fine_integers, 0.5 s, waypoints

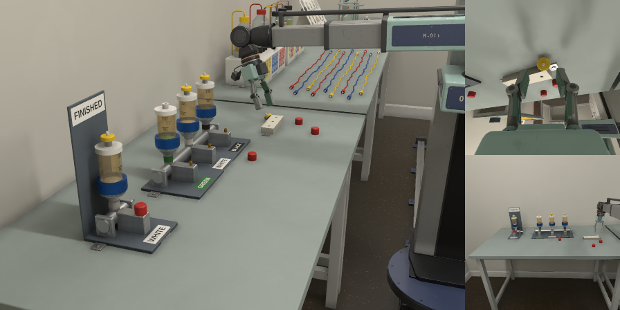R 95 -668 55, 18 39 -91, -91 41 0, 47. Base. Camera 1717 -230 560, -88 -30 -38, -32 95 0
9524,-66818,5465,-14937,23142,3294,4662,0,0,0

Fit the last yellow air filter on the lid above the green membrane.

9990,-65538,2024,-15171,23045,3361,4663,13,0,0
